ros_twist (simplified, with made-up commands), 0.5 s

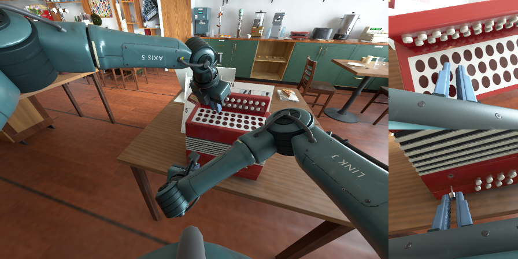R 451 -9 84, 82 -26 -51, -30 -95 0, 11. L 558 -85 267, 38 -33 -87, -67 -74 -1, 12. Base. Head -1 38. Camera 115 -1 519, 79 -1 -62, -2 -100 0

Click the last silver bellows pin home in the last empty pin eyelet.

right_twist: {linear: {x: 0.030, y: -0.012, z: 0.000}, angular: {x: 0.00, y: -0.02, z: 0.02}}
right_gripper: {position: 0.000}
left_twist: {linear: {x: 0.000, y: 0.000, z: 0.000}, angular: {x: 0.00, y: 0.00, z: 0.00}}
left_gripper: {position: 0.012}
cmd_vel: {linear: {x: 0.000, y: 0.000}, angular: {z: 0.000}}
head: {pan: 0.00, tilt: 0.00}
